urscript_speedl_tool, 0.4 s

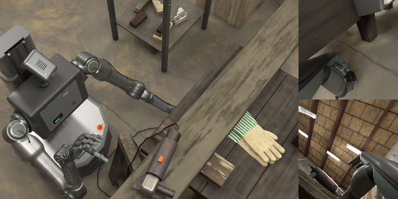R -210 1420 552, 89 -22 -40, -8 -94 34, 114, tips 18 -13 147, 25 124 148, 5 125 149, -15 125 145, -33 123 122. L 178 2446 1022, -7 100 -6, -60 0 80, 27, tips 19 -37 147, 24 -82 149, 5 -82 149, -15 -76 145, -33 -78 130. Camera 2484, -1 87 48, 100 1 0

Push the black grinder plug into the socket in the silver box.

speedl(in_tool([0.000, 0.000, 0.000, 0.00, 0.00, 0.00]), a=5) # right
rq_move(0) # right
set_thumb([0.000, 0.000, 0.000]) # right
set_index([0.000, 0.000, 0.000]) # right
set_middle([0.000, 0.000, 0.000]) # right
set_ring([0.000, 0.000, 0.000]) # right
set_little([0.000, 0.000, 0.000]) # right
speedl(in_tool([0.018, 0.051, -0.033, 0.22, -0.26, 0.20]), a=5) # left
rq_move(227) # left
set_thumb([-0.002, 0.003, 0.000]) # left
set_index([0.000, 0.000, 0.000]) # left
set_middle([0.000, 0.000, 0.000]) # left
set_ring([0.000, 0.000, 0.000]) # left
set_little([0.000, 0.000, 0.000]) # left
